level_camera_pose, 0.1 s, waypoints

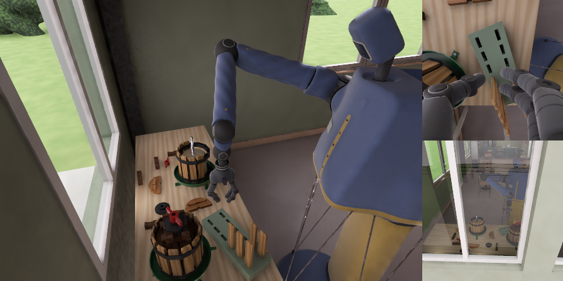R 26 821 796, 1 100 0, 98 -1 20, 25, tips 0 -24 177, 15 23 178, -15 23 178. Base. Camera 1095, -2 54 84, 100 4 0
R507705449501600500598499520025t500500500i500500500m500500500 B500500500

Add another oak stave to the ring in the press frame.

R512708433501600500591499542024
